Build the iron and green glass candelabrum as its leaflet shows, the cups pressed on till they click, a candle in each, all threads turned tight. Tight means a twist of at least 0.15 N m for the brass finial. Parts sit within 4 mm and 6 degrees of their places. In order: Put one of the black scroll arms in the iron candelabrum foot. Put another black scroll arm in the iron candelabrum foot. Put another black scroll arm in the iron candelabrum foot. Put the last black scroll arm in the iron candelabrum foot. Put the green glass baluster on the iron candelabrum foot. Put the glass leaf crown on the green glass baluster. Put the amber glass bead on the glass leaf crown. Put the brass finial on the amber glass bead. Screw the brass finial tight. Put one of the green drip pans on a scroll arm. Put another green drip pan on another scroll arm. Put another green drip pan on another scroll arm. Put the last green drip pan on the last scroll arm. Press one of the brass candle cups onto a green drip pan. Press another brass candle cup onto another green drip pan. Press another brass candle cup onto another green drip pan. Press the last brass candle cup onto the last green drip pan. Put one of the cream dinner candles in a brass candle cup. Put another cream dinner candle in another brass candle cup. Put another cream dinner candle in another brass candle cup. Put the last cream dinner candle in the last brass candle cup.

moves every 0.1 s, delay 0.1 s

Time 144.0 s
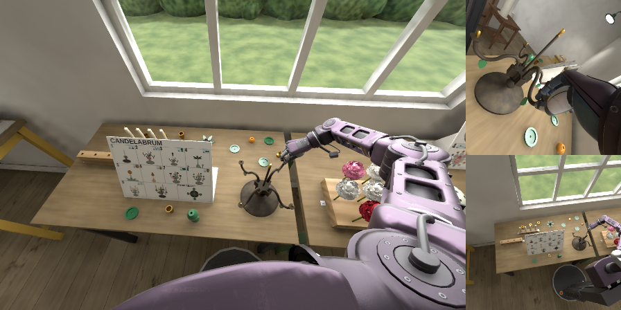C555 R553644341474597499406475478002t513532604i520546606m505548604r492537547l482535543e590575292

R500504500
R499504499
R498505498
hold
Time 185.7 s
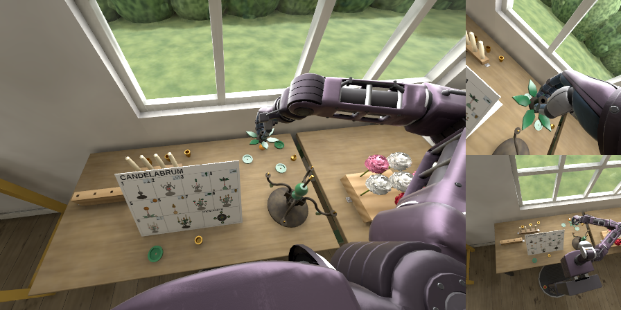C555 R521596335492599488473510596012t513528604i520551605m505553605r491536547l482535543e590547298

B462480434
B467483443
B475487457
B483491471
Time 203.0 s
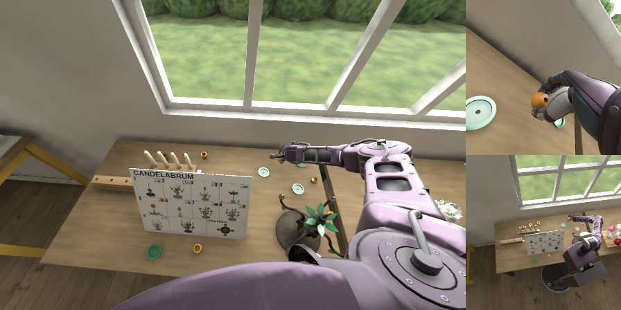C555 R558670361500600501519499598030t513519604i520560605m505562605r492534548l482535543e582580297

R471438469499462501500e531454485
R470439468499460500500i499493499r500501499
R470440468499460500500
R470441468499462500500e517463485
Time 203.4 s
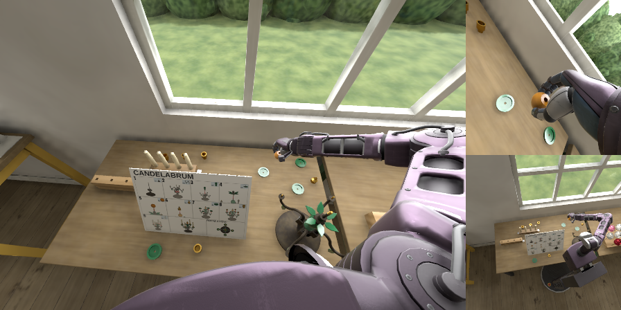C555 R546644349501600500466500594030t513519604i520560605m505562605r492535547l482535543e595563291

R471444469499466501500t501515496e514474484
R473451472499472501500m500492497e511482487
R476459476499478501500t501514497i499494499
R481470481499485500500
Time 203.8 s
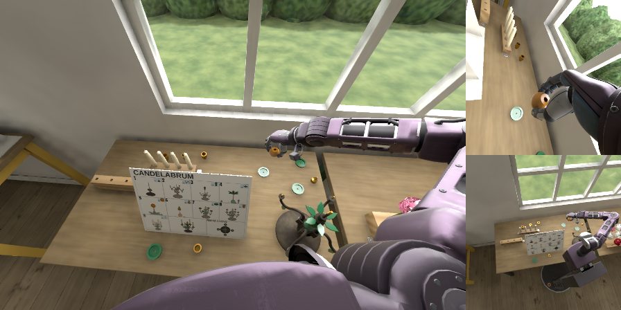C555 R536623338500600501431500572030t513519604i520560605m506562605r492536547l482535542e600552286

R485480486499490500500
R489488491499494500500
R494495495
hold
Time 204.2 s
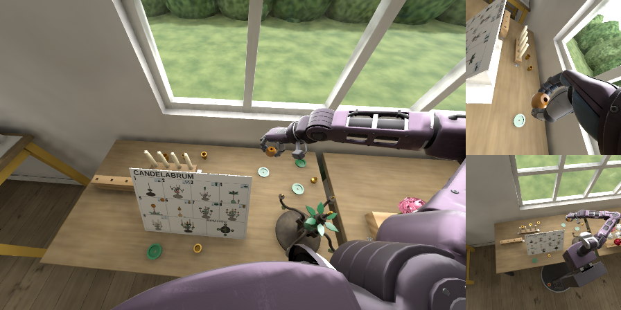C555 R531617333500600500423500563030t513519604i520560605m506562605r492536547l482535542e601549284

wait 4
R498500499
hold
hold
hold
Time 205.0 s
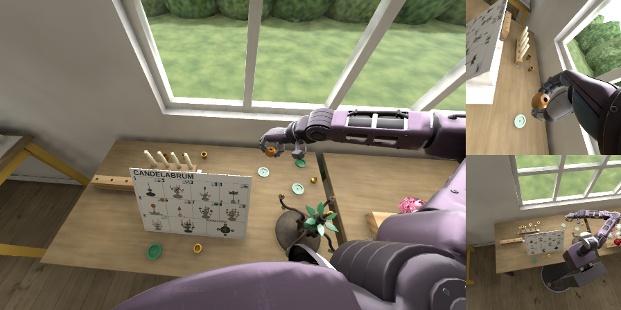C555 R531617333500600499422501563030t513519604i520560605m506562605r492536547l482535542e601549285

B499499496
B496497485
B491494470
B486491454
B482489441
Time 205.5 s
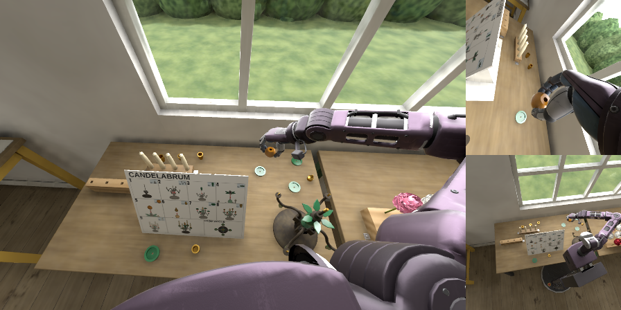C555 R531617332500600499422501563030t513519604i520560605m506562605r492536547l482535542e603549282

B480487432
B479486429
B478486429
B479487432
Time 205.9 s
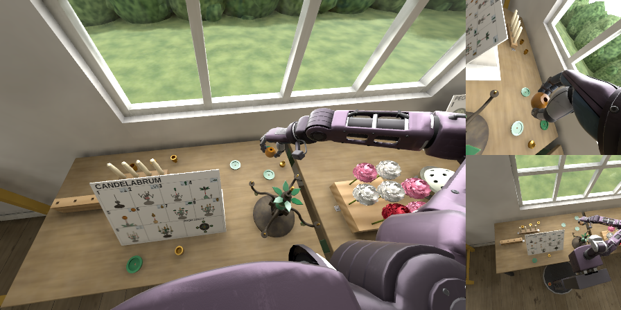C555 R531617333500600500422500563030t513519604i520560605m506562605r492536547l482535542e603549281

B482489440
B486491451
B490494464
B495497481
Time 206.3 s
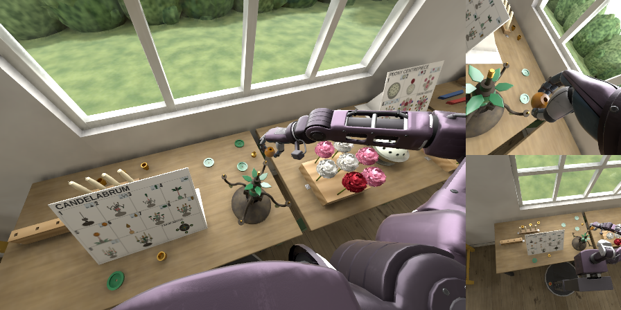C555 R530616333500600500422500563030t513519604i520560605m506562605r492536547l482535542e600549285

hold
hold
hold
hold
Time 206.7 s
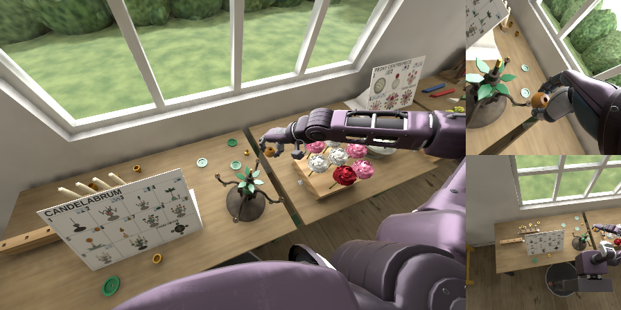C555 R530617333500600499422500563030t513519604i520560605m506562605r492536547l482535542e601549285

hold
hold
hold
R498498499500499500500
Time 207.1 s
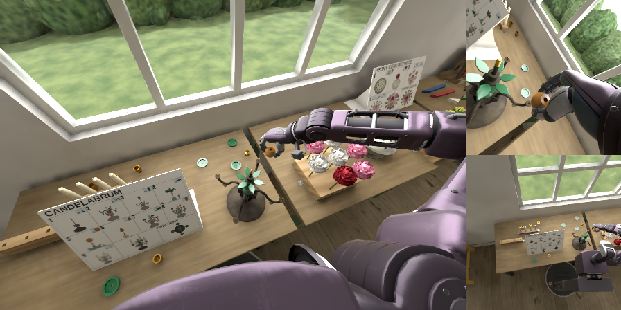C555 R531617333500600499422500563030t513519604i520560605m506562605r492536547l482535542e601549285

R494493494500494500500
R489486489500488500500
R482481481500478500500
R477479476500469500500
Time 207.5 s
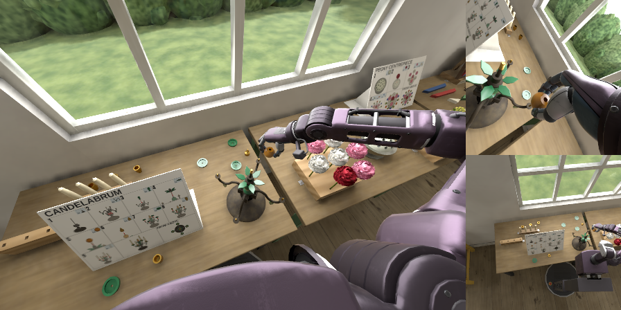C555 R529614331500600499418500557030t513519604i520560605m506562605r492536547l482535542e601548284

R474480473500464500500
R473482473500464500500
R475485475499467500500
R478489477499473501500
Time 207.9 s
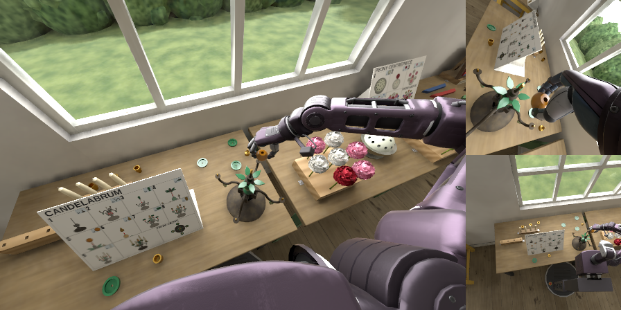C555 R520607322501600500402500517030t513519604i520560605m506562605r492536547l482535542e598546288

R482494481499480501500e488495513
R486499485500487500500
R492500492500494500500
R496500496i499493498m499493498
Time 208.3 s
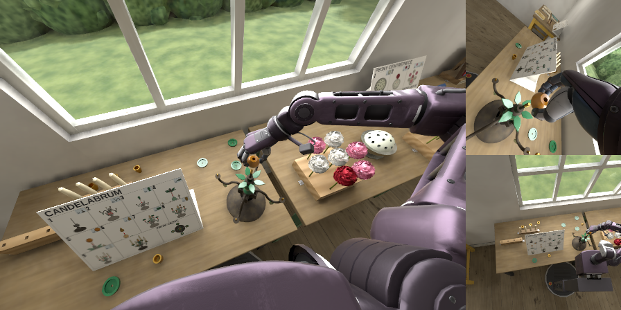C555 R513604314500600500401500488030t513519604i520560605m506562605r492536547l482535542e594544293

hold
hold
Rt502516496m500492498
Rt502517495i499492498
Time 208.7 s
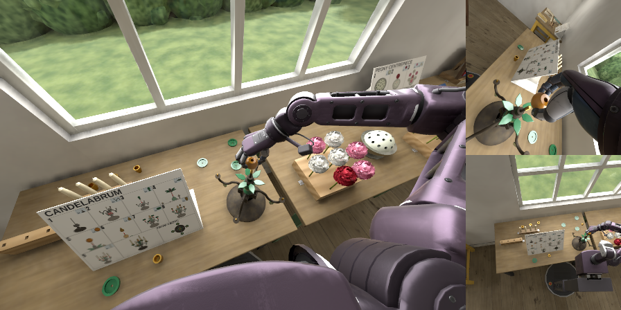C555 R513604314500600500401500487030t513519604i520560605m505562605r492536547l482535542e593544294

hold
hold
R499501499
R499503499
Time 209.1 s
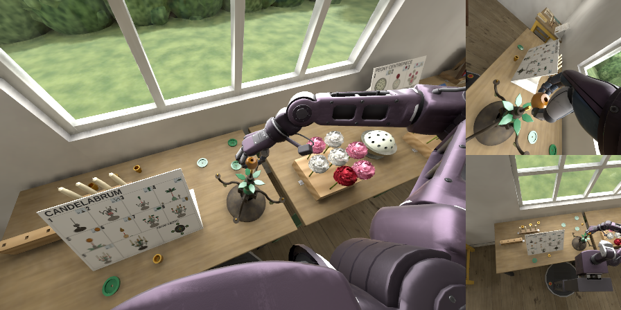C555 R513604314500600500401500487029t513519604i520560605m505562605r492536547l482535542e594544294

R499505499
R499506499
R500506498
R500506498
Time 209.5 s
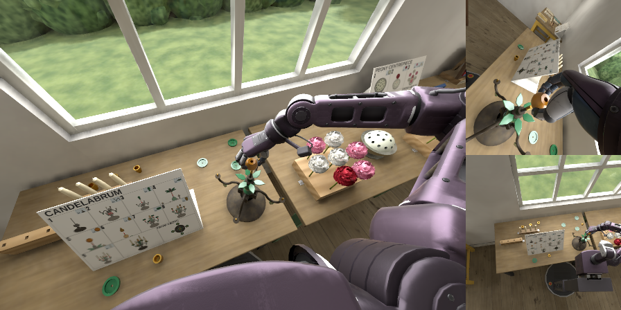C555 R513606314500600499401500487029t513519604i520560605m505562605r492536547l482535542e593544294

R500505498501499499500
R499506499
R499506499t500516496
R499506499
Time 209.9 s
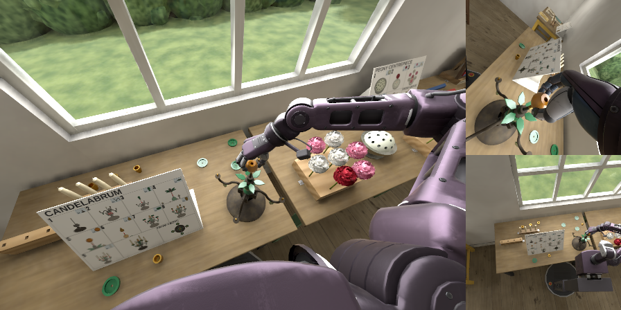C555 R513608313500600500401501486029t513519604i520560605m505562605r492536547l482535542e593545294

R499505499
R499505499
R499499499
hold
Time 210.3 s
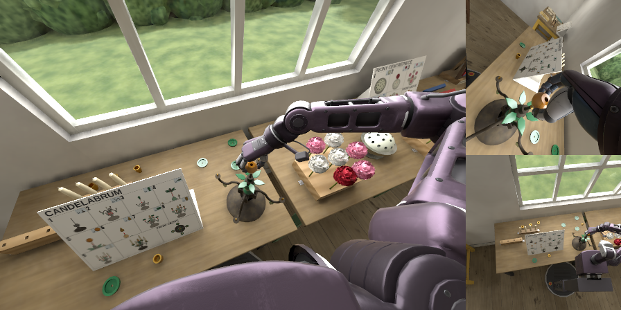C555 R513610313500600501401500486029t512519604i520560605m505562605r492536547l482535542e593546295

hold
hold
hold
hold
R499497500
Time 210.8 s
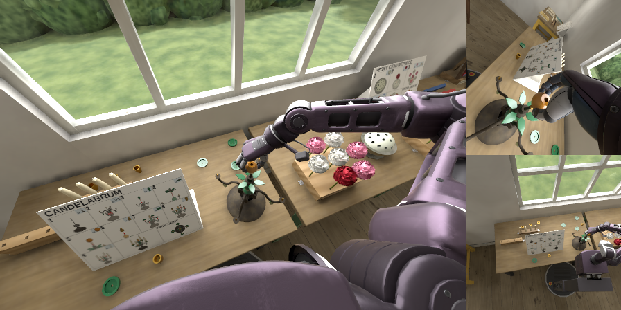C555 R513610313501600500401501486029t512519604i520560605m505562605r492536547l482535542e593546295

R499495500
hold
hold
hold
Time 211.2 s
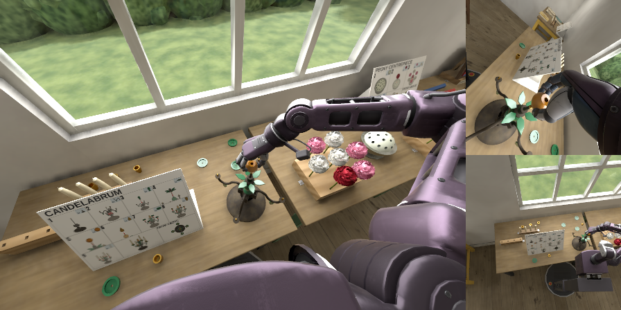C555 R513609313501600500401501486029t512519604i520560605m505562605r492536547l482535542e593546294

hold
R499501499501500501500t502517496m500491498
R499503499502500502500
R499504498
R499505498
R499505499
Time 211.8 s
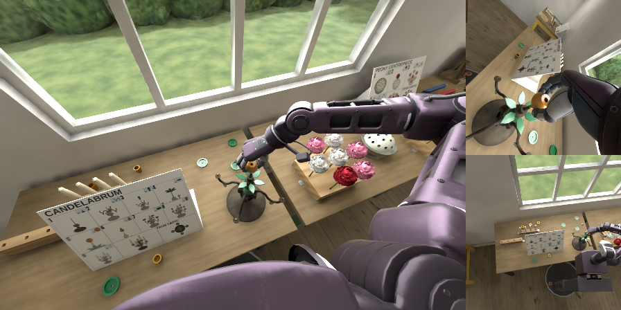C555 R513610313499600502401499486029t512519604i520560605m505562605r492536547l482535542e594546294

R499499499
R499499499
hold
hold
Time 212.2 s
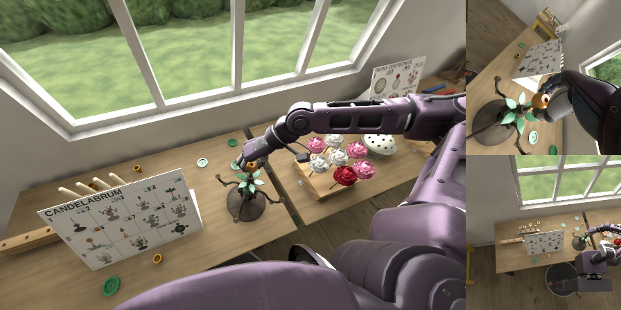C555 R513610313499600502401499486029t512519604i520560605m505562605r492536547l482535542e594546294

hold
hold
R499497500
R499495500
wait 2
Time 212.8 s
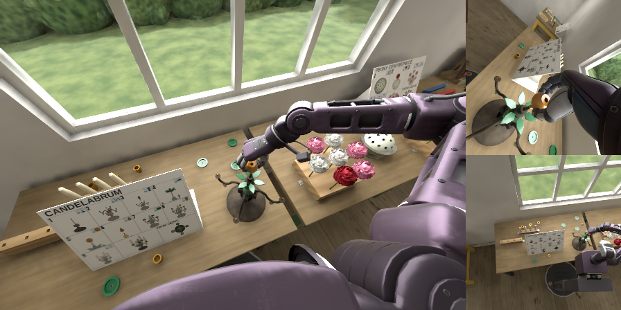C555 R513609313499600502401499486029t512519604i520560605m505562605r492536547l482535542e594546294

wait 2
R500501498501500500500
R501503497503500501500t502516496i499493499m501491497
R501504497
R500505498
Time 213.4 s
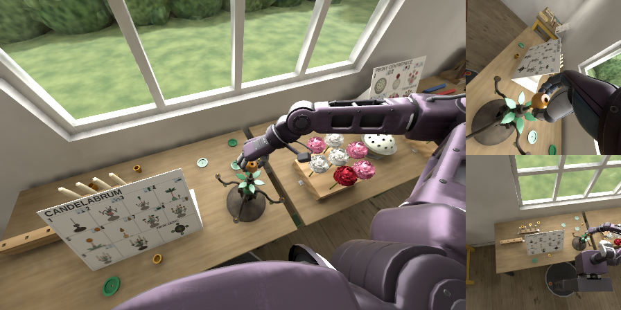C555 R513609313498600503401499486029t513519604i520560605m505562605r492536547l482535542e595546293

R499505499
R498505500
R499504499
R499504499
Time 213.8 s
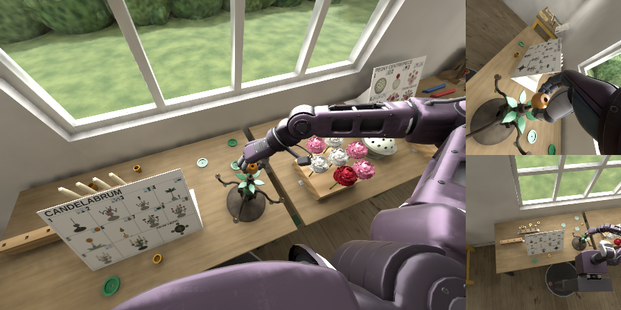C555 R513611313498600505401498486030t513519604i520560605m506562605r492536547l482535542e595547293

Rt502515496m499492497
Rt502515497
hold
Rt502516496
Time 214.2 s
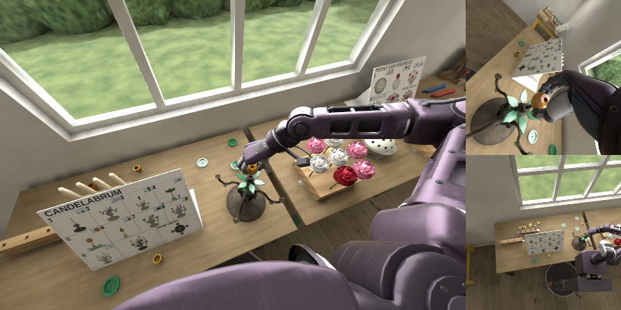C555 R513612313498600505401498486030t513519604i520560605m505562605r492536547l482535542e595548293

hold
R499503499
R499509499
R499515499
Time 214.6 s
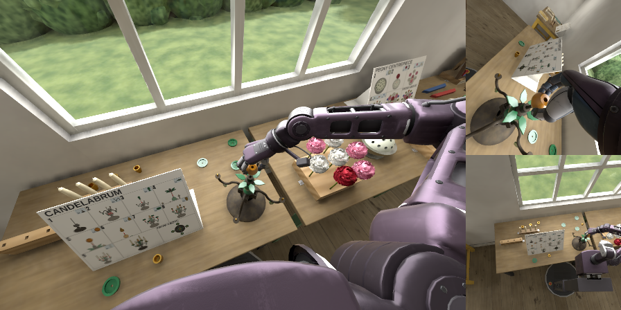C555 R513613313498600505401498486029t514519604i520560605m505561605r492536547l482535542e595548293

R499519499
R499519498t501516496
R499515498
R499509498
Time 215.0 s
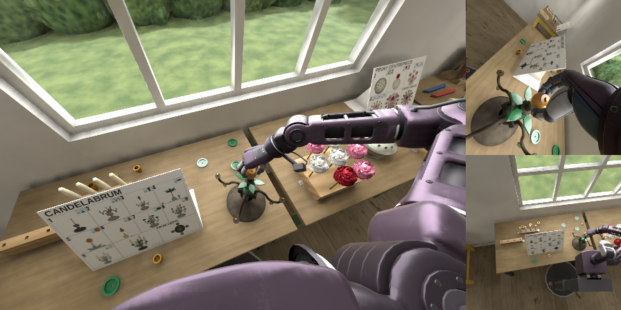C555 R513619313498600504401498486029t514519604i520560605m505561605r492536547l482535542e594551294

hold
R499501499
hold
hold
Rt501512498i499495499m500494499
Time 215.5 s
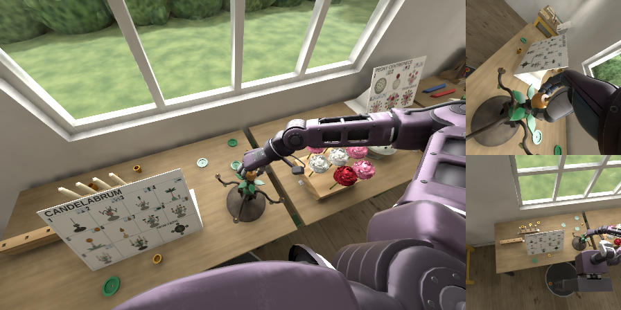C555 R513622313498600504401498486030t513519604i520560605m505561605r492536547l482535542e593552295

Rt500504500i500498500m500498500
Rt500499500i500501500m500501500
Rt500497500i500503500m500503500
Rt500495500i500505500m500505500
Rt500490500i500510500m500510500r500500503l500499503
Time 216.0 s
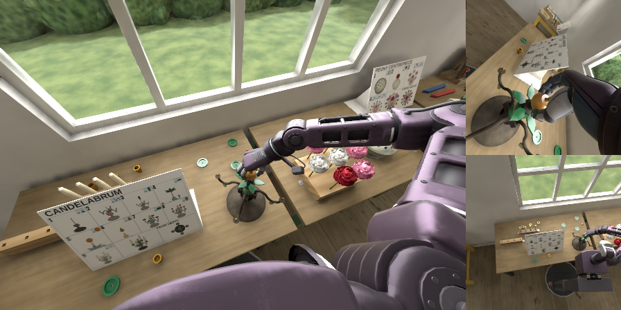C555 R513622313498600505401498486035t513516605i520562605m505564605r492536547l482535542e593552295

Rt500492500i500508500m500506500r500499503
Rt500495500r500498506l500498505
Rt500499500i500501500r500500503l500499502
Rr500500503l500500501
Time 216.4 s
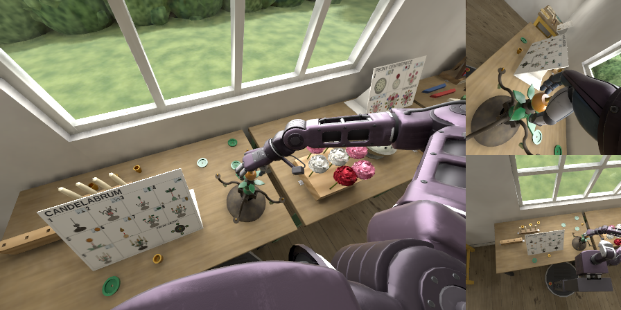C555 R513622313498600505401498486051t513508605i520571605m505571605r492534552l482533547e593552295

R499499499r500500502l500500501
R499492499r500499503
R498484499l501499503
R498477499e503487496
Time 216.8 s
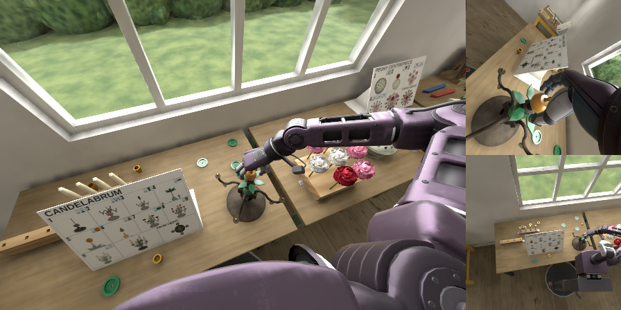C555 R514620313498600505401498486050t513508605i520571605m505571605r492534555l482533548e593552294

R499474499e504488495
R499477499e504489495
R499483499e503494496
R499491499e501497498
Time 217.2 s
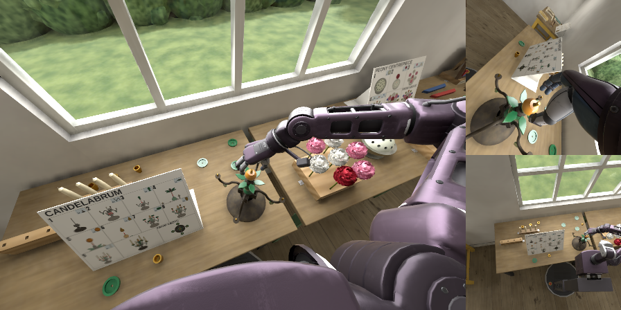C555 R513611313498600505401498486050t513508605i520571605m505571605r492534556l482532550e595547293

hold
hold
hold
R500491503500505499500t500504500i500496500m500496500
R501484507500511498500t500505500i500497500m500497500
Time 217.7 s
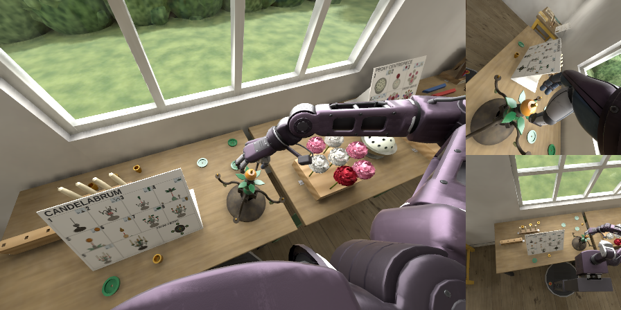C555 R513610313498600504401499486050t513508605i520570605m505571605r492534556l482532550e595546293

R505484516500519497500t500503500i500497500m500497500
R509492524499525497500t500505500i500497500m500497500
R511502528499526497500t500499500i500499500m500499500
R510509526499523498500t500500499
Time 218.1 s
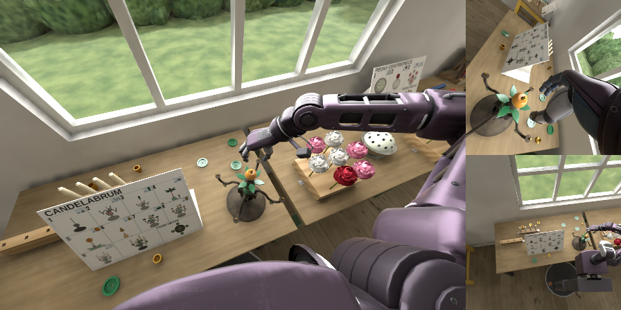C555 R516605320502600503401502512041t513513605i520566605m505567605r492534556l482532550e596544291

R507512519500516498500t500499500
R504511511500510499500
R501507505501505499500
hold
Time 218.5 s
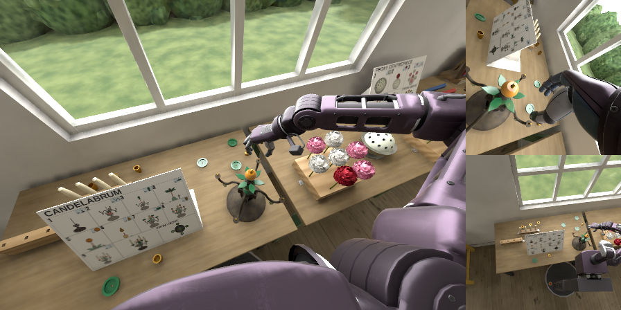C555 R519609326505600502405504531042t513512605i520566605m505567605r492534556l482532550e596545291

hold
hold
B503503500
R499500499 B511512500
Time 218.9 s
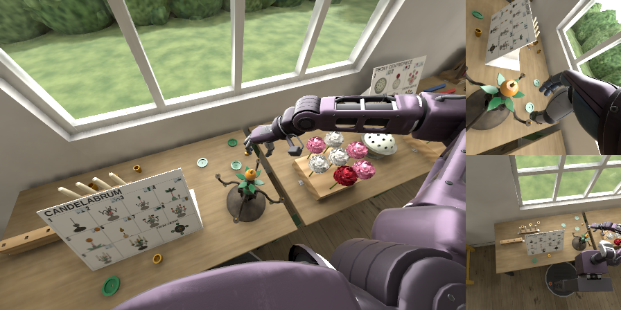C555 R519610327505600502406504533042t513512605i520566605m505567605r492534556l482532550e596545291

B522524500
B530532500
R493501503499500499500 B532534500
B526528500
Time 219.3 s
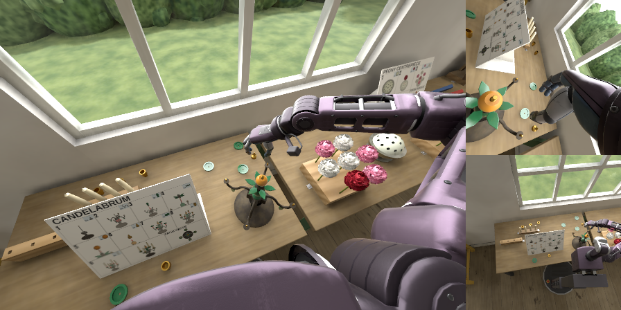C555 R518609327505600503406504533042t513512605i520566605m505567605r492534556l482532550e597545291

B516517500
hold
hold
hold
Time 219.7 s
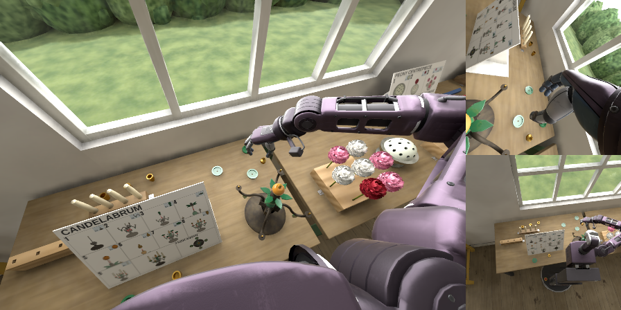C555 R520610326506600502406505533042t513512605i520566605m505567605r492534556l482532550e597545290

R498500501
hold
hold
hold
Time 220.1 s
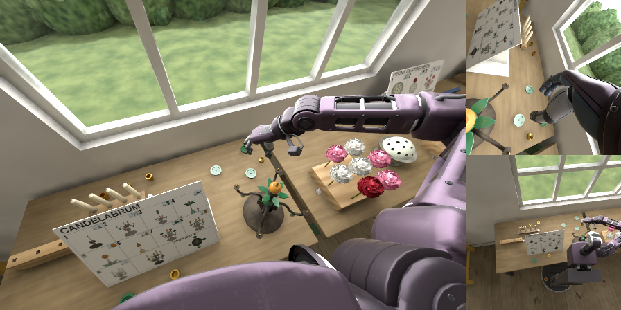C555 R519610327505600502406505533042t513512605i520566605m505567605r492534556l482532550e596545292

hold
R503505506500503500500
R505514515500508499500
R508528526499517498500
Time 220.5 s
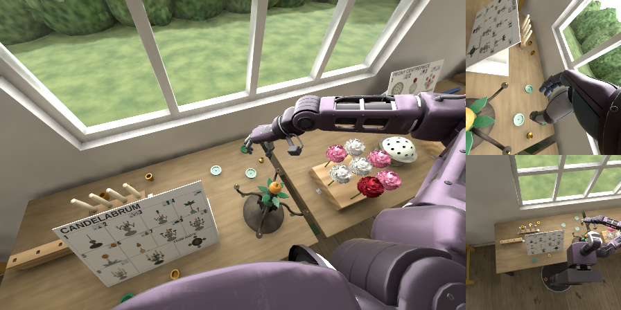C555 R520611329505600502406505535042t513512605i520566605m505567605r492534556l482532550e595545292

R512540532498525497500
R514547536497532497500
R515549537497537497500
R514549536498539498500
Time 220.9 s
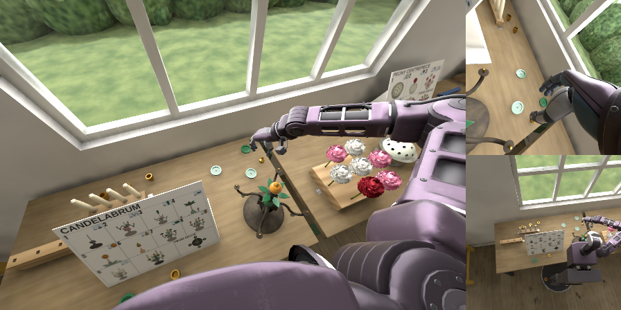C555 R525626341509600495424510564042t513512605i520566605m505567605r492534556l482532550e592550296

R514548535498540498500
R514549534497541498500e474530517
R514549535496541499500
R514549534497538499500
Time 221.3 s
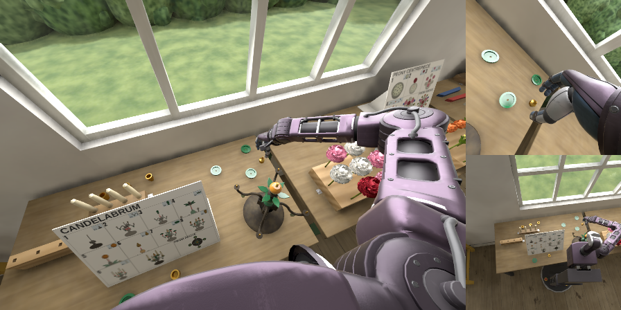C555 R530642352507599487460515590042t513512605i520566605m505567605r492534556l482532550e584562303

R514549532497535500500
R512544527498528500500
R509537522499521500500
R505526514500513500500
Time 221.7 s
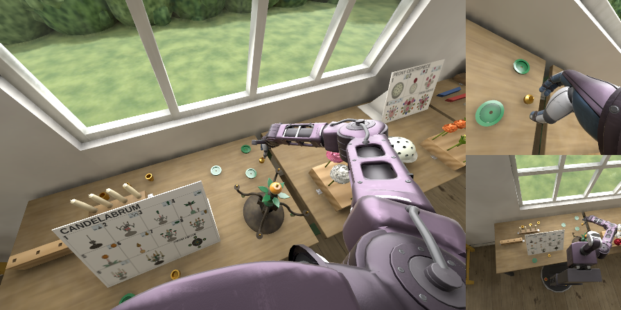C555 R536663365498598479507521598042t513512605i520566605m505567605r492534556l482532550e571574307

R503518508501508500500
R501509504
hold
hold
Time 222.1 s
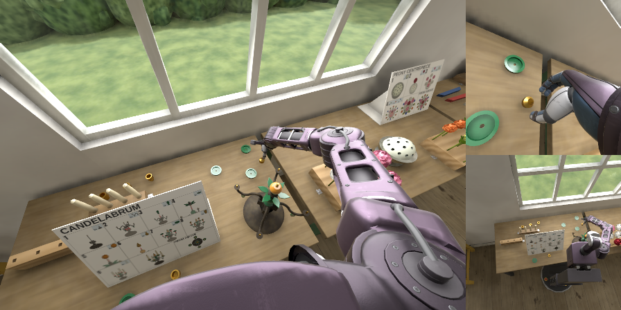C555 R537669368496598480516521596042t513512605i520566605m505567605r492534556l482532550e564581308

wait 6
R500499499
hold
hold
hold
R499509499
R498519499
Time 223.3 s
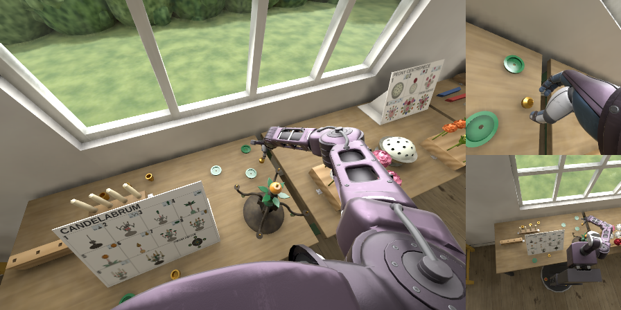C555 R538669369496598480516520597042t513512605i520566605m505567605r492534556l482532550e564581308

R498529499
R498531500
R498528500
R498520500
